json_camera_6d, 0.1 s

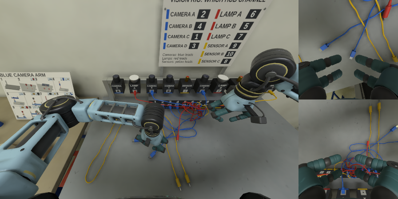R 288 73 397, 1 68 73, -100 1 0, 25, tips 19 -21 109, 19 21 109, -19 21 109, -19 -21 109. L 10 206 467, -1 69 72, 90 32 -29, 25, tips 19 21 109, 19 -21 109, -19 -21 109, -19 21 109. Base. Head 0 47. Camera 573, 0 -68 -73
{"right": {"position": [0.288, 0.073, 0.397], "rotation": [0.002, 0.730, -0.684, -1.000, 0.007, 0.005], "gripper": 0.025, "thumb": [0.019, -0.021, 0.109], "index": [0.019, 0.021, 0.109], "middle": [-0.019, 0.021, 0.109], "ring": [-0.019, -0.021, 0.109]}, "left": {"position": [0.010, 0.206, 0.467], "rotation": [0.433, -0.646, 0.628, 0.901, 0.320, -0.292], "gripper": 0.025, "thumb": [0.019, 0.021, 0.109], "index": [0.019, -0.021, 0.109], "middle": [-0.019, -0.021, 0.109], "ring": [-0.019, 0.021, 0.109]}, "base": [0.000, 0.000, 0.000], "head": [0.000, 0.815]}

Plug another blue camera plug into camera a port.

{"right": {"position": [0.288, 0.073, 0.397], "rotation": [0.002, 0.730, -0.683, -1.000, 0.007, 0.004], "gripper": 0.026, "thumb": [0.019, -0.021, 0.109], "index": [0.019, 0.021, 0.109], "middle": [-0.019, 0.022, 0.109], "ring": [-0.019, -0.021, 0.109]}, "left": {"position": [0.038, 0.228, 0.484], "rotation": [0.709, -0.514, 0.482, 0.705, 0.515, -0.488], "gripper": 0.026, "thumb": [0.019, 0.021, 0.109], "index": [0.019, -0.021, 0.109], "middle": [-0.019, -0.021, 0.109], "ring": [-0.019, 0.020, 0.109]}, "base": [0.000, 0.000, 0.000], "head": [0.000, 0.815]}
